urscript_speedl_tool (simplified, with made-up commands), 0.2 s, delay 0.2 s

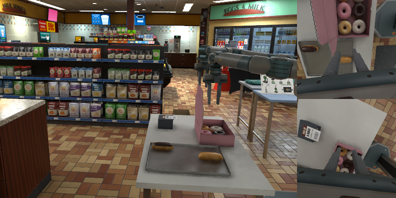R 409 314 1798, 2 100 0, 99 -2 15, 40. L 388 342 1402, 1 100 -1, 100 -1 3, 41. Base. Camera 630, 0 23 97, 100 -2 0

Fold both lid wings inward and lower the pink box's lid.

right: speedl(in_tool([-0.001, -0.010, 0.005, 0.01, 0.00, 0.07]), a=5)
right: rq_move(175)
left: speedl(in_tool([-0.002, -0.016, 0.000, 0.00, 0.00, 0.00]), a=5)
left: rq_move(174)
set_base([0.000, 0.000, 0.00])
